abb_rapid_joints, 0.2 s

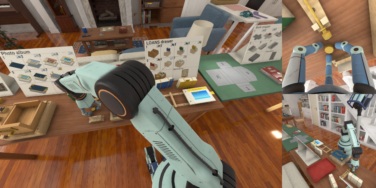R joints -49 40 73 -9 60 -156, 378 454 855, 0 -1 -100, -87 -49 1, 38, tips 0 -28 146, 24 14 146, -23 13 147. Torso joints 183. Base. Head -10 55. Camera 49 197 1421, 57 -10 -82, -17 -98 0
MoveAbsJ [-49.1,40.4,73.4,-9.5,59.9,-156.1], vmax, fine, tool0;
g_MoveTo 38.0;
Set_thumb [0.0,-27.6,146.5];
Set_index [23.5,13.7,146.3];
Set_middle [-22.8,12.8,146.7];
Set_torso [182.6];
Set_base [0.0,0.0,0.0];
Set_head [-10.0,54.9];

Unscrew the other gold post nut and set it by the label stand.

g_MoveTo 39.7;
Set_thumb [0.0,-27.5,146.2];
Set_index [23.7,13.9,146.2];
Set_middle [-24.8,14.0,146.9];
